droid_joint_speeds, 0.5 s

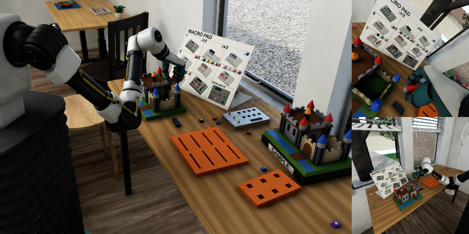R joints 24 29 112 3 -103 41, 494 -437 172, 1 0 -100, 74 -67 1, 16, tips 15 31 124, 24 62 125, 6 62 125, -10 43 56, -22 41 51. Torso joints 326. Base. Camera -720 -791 728, 83 24 -50, 27 -96 0

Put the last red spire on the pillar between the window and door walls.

[0.18, -0.51, -0.06, -0.24, 0.08, -0.73, 0.99, 0.000, 0.000, 0.000, 0.000, 0.000, 0.000, 0.000, 0.000, 0.000, 0.000, 0.000, 0.000, 0.000, 0.000, 0.000, 0.000, 0.000, 0.000, 0.000]
